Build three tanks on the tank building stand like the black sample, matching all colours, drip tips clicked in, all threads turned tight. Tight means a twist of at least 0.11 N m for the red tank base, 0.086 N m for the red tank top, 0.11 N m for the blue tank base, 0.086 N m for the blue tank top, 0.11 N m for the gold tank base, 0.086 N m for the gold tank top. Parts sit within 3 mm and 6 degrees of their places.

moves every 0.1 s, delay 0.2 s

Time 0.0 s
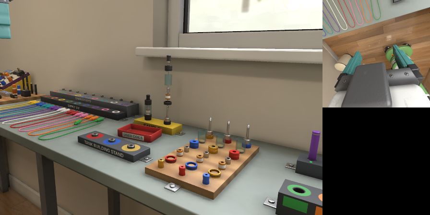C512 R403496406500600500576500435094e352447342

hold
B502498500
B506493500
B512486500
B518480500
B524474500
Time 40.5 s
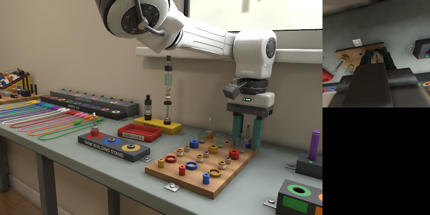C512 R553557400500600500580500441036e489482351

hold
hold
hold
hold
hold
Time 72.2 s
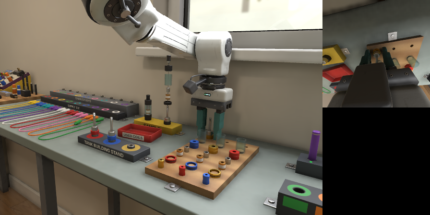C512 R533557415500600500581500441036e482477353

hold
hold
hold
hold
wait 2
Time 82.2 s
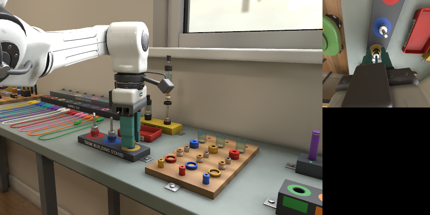C512 R483555393500600500502500600028e453500315

R499499500501442501485e517511494
R501500500500442501500
R500500500500446501500
R500500500500466500500
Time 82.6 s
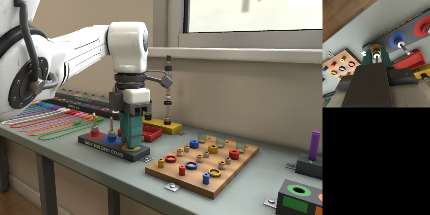C512 R483555393500600500427500569028e461504313

R500499500501487500500
R500499500
hold
hold
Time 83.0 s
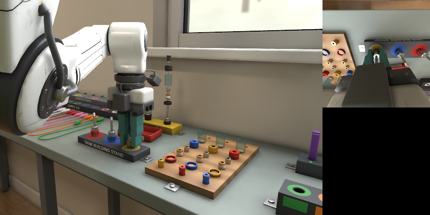C512 R483555393500600500410500544020e464506312

hold
R500499500500500500490
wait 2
R501499500500523500500e490495503
R501499500500547500500
R500499500500558500500e481489506
R500499500500558500500
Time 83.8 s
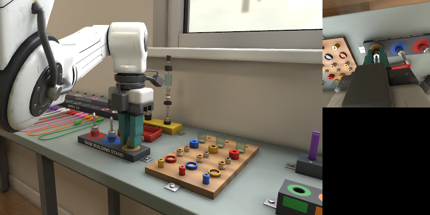C512 R483555393500600500428500570020e461504313

R500499500500557500500e480487508
R500499500500557500500
R500499500500558500500
R500499500499558500500e482484510
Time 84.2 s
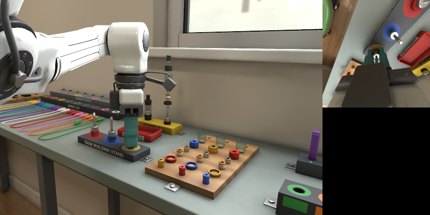C512 R483555393500600500504500600020e453499315

R500499500499558500500
R500499500500558500500e483482511
R500499500500557500500
R500499500499557500500
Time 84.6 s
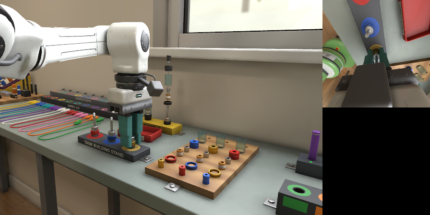C512 R483555393500600500577500564020e446493319

R500499500499558500500e487481512
R500499500500558500500
R500499500500558500500
R500499500500558500500
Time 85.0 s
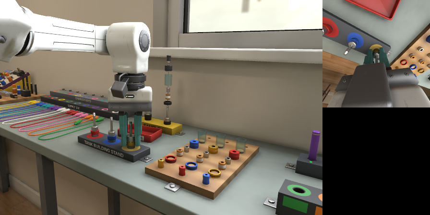C512 R483555393500600500599500486020e440485323

R500499500500558500500e491481511
R500499500499557500500
R500499500499557500500
R500499500500558500500
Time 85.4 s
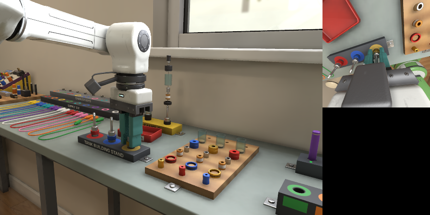C512 R483555393500600500556500417020e436478327

R500499500500558500500e495482510
R500499500499558500500
R500499500499558500500
R500499500499558500500
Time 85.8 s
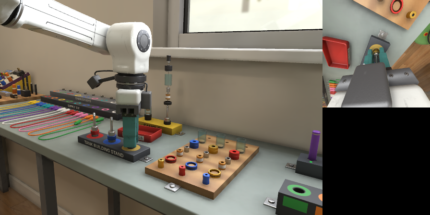C512 R483555393500600500476500403020e434471331

R499499500500558500500e497485509
R499499500500558500510
R499499500499557500508
R500499500499554500500
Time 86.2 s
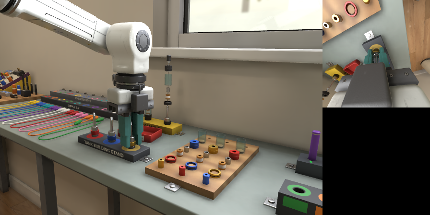C512 R483555393500600500411500454020e433466334

R500499500500535500500
hold
R500499500500502500500
hold
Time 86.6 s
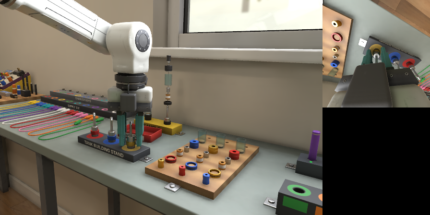C512 R483555393500600500400500503028e433463336

hold
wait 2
R500500500500477500500e500502498
R500500500500453500500
R499500499500443500500
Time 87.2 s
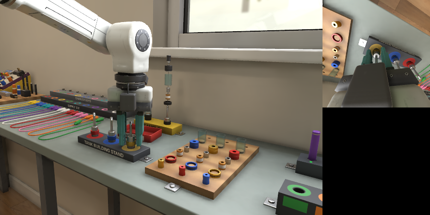C512 R483555393500600500400500492028e433463336

R500500499500442500500
R500499500500442500500e501512493
R500500500500442501500
R500500500500443501500
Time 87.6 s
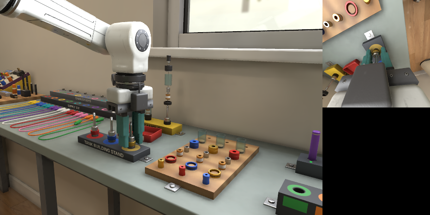C512 R483555393500600500439500421028e434469333

R501500499500443501500
R500499500501442500500e503514491
R500500500501442500500
R500500500500442500500
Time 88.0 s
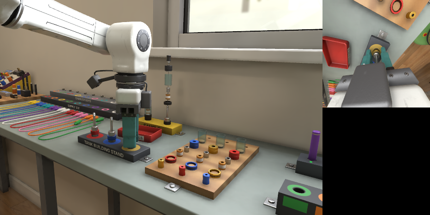C512 R483555393500600500518500402028e435475329

R501500500500442500500
R500499500500442501500e507515492
R500499499500443501500
R500500500500443500500
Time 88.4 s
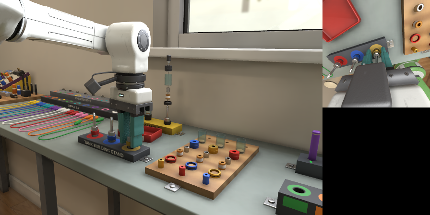C512 R483555393500600500585500448028e438482325

R500500500500442500500e510517490
R500500500500442500500
R500500500500442501500
R501500499500442501500e514516490
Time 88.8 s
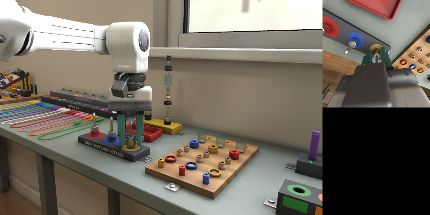C512 R483555393500600500596500528028e442489321

R501500499500443500500
R500500500501443500500
R500500500500442501500e516515491
R500499500500442501500
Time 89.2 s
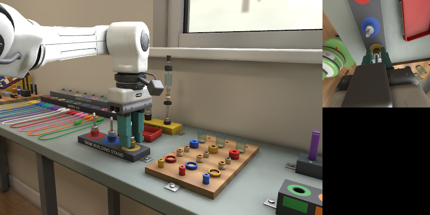C512 R483555393500600500543500590028e449496317

R500499500500443500500
R501500500500443500500e518513493
R500500500500442501485
R500500500500442501500e517510494
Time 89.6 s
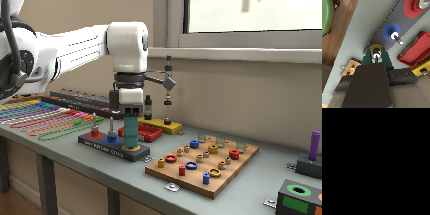C512 R483555393501600500462501593028e457502314

R501500499501446501500
R500500500500466501500
R500500500500487500500
hold
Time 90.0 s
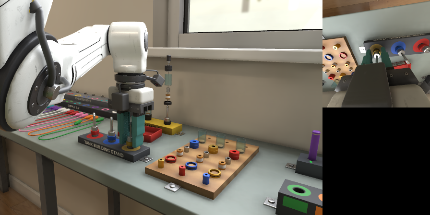C512 R483555393500600500411500545022e463506312

hold
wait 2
R500499500500523500490e491496502
R500499500500547500500
R500499500500557499500e481489506
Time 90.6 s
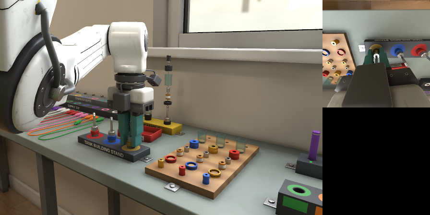C512 R483555393500600500411500547020e462505312

R500499500500557499500
R500499500500558500500e480487508
R500499500500558500500
R500499500499558500500e481484509
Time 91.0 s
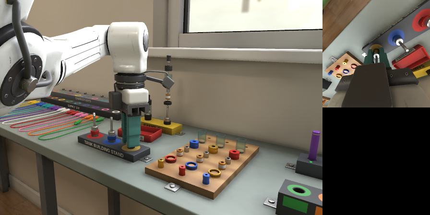C512 R483555393500600500473500596020e454501315

R500499500499558500500
R500499500500557500500e483483510
R500499500500557500500
R500499500499558500500
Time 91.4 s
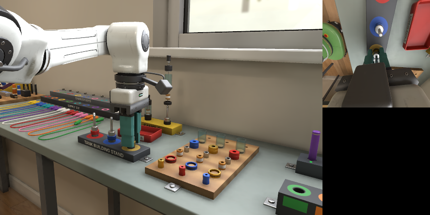C512 R483555393500600500554500584020e447494318

R500499500499558500500e486481511
R500499500500558500500
R500499500500558500500
R500499500500557500500e489481511
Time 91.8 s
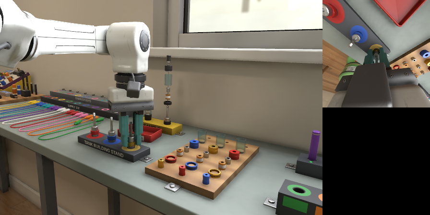C512 R483555393500600500599500517020e441487322

R500499500500557500500
R500499500499558500500
R500499500499558500500
R500499500500558500500e493482511
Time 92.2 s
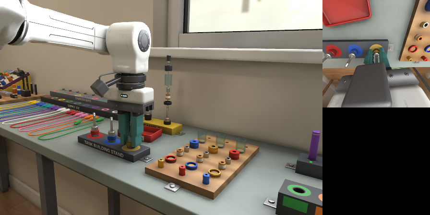C512 R483555393500600500579500438020e437479326

R500499500500558499500
R500499500500558500500
R500499500500558500500
R500499500499558500500
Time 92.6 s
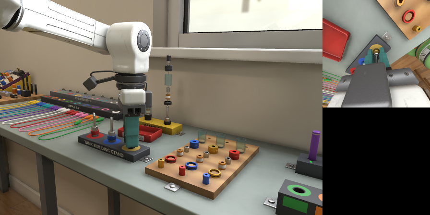C512 R483555393500600500507500400020e434473330

R499499500499557500500e498484510
R499499500500557500500
R499499500500558500510
R500499500500558500508
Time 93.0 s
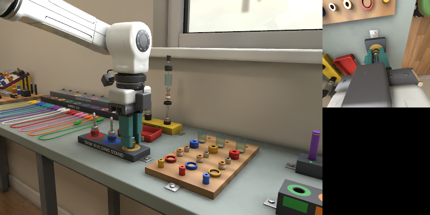C512 R483555393500600500431500428020e433467334

R500499500500554500500e500486509
R500499500500535500500
hold
hold
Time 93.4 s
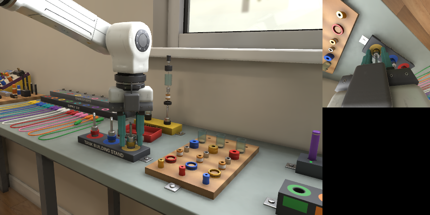C512 R483555393500600500400500498028e433462337

hold
hold
hold
R500500500500477500500
R500500500500454500500
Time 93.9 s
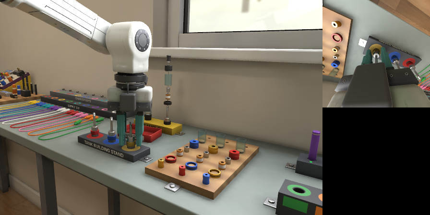C512 R483555393500600500400500503028e433462337

R500500500500443500500
R500499499500442500500
R500500499500442501500e501511493
R500500500500443501500
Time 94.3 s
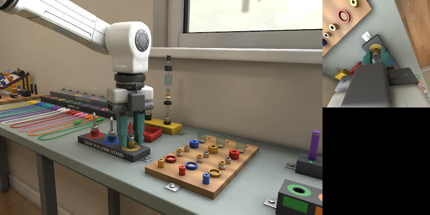C512 R483555393500600500424500435028e433467333

R500500500500443500500
R500500500501442500500
R500499500500442501500e503513492
R500499500500442501500
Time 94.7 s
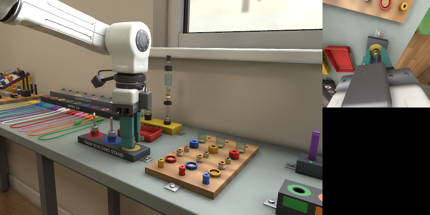C512 R483555393500600500497500400028e434473330

R500500500500442500500
R501500500500442500500
R501500500500443501500e507515491
R500500500500443501500
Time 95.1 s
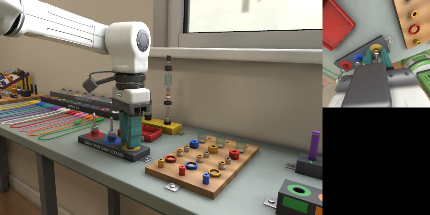C512 R483555393500600500573500431028e437480326

R500500500500442501500
R500500500501442500500e509516490
R500500500501442500500
R499499500500442500485
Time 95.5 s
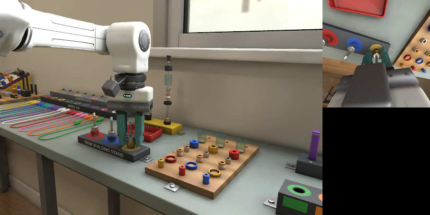C512 R483555393500600500600500508028e441487322

R501500499500443500500
R501500499500447501500e513515492
R500500500500465501500
hold
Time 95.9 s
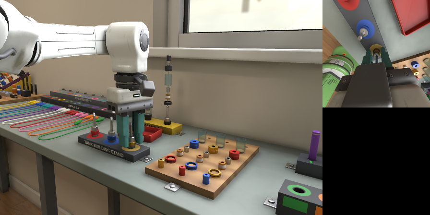C512 R483555393500600500563500578026e447494318

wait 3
R499500500500500500490
hold
hold
R499500500500523500500
R499499500500545500500
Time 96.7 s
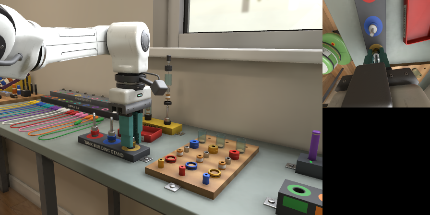C512 R483555393500600500552500585020e447495318

R499499500500554500500e485482510
R499499500500555500500
R500499501500556500500
R500499501500556500500e488481511
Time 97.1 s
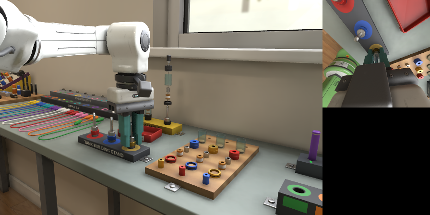C512 R483555393500600500591500541020e442489321

R500499501500556500500
R500499501500556500500
R500499501500556499500
R500499500500556499500e492482511
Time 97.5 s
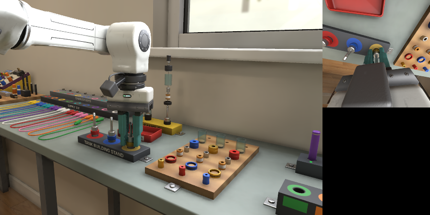C512 R483555393499600500593500463020e438482325

R500499500500556500500
R500499500500555500500
R500499500500555500500
R500499500499555500500
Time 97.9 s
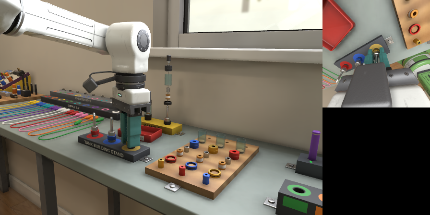C512 R483555393500600500538500408020e435475329

R500499500499555500500e497483511
R500499500500555500500
R500499500500555500500
R500499499499555500500
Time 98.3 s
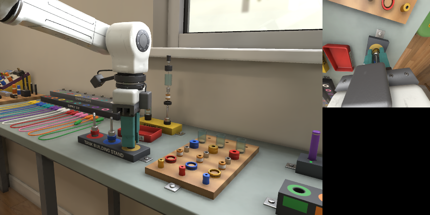C512 R483555393500600500461500408020e434469332

R500499500499555500500
R500499500500552500500e500487508
R500499500500534500500
R500499499500514500500
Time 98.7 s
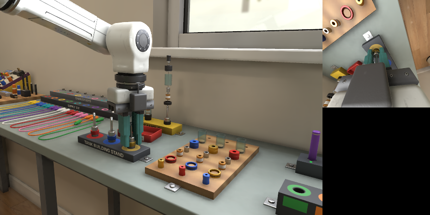C512 R483555393500600500408500462021e433464336

hold
hold
R500499500499501500516
hold
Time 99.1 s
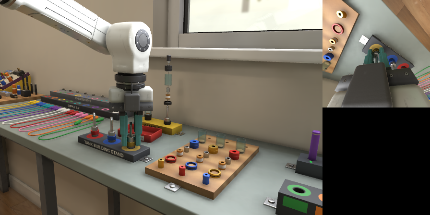C512 R483555393500600500402500481020e433463336

hold
hold
hold
hold
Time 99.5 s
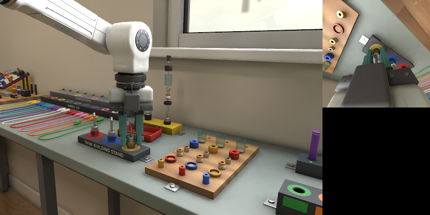C512 R483555393500600500402500482033e433463336

hold
hold
R499490499501478500500
R500478499501457500500
R500464500500447500500e491492496
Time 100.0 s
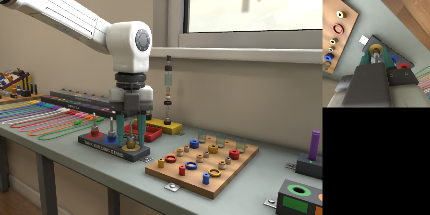C512 R483553393500600500404500471036e433463336

R502457499500447500500e491488498
R510460493500447500500e494493498
R521470484500448500500e499501499
R530486478500449501500
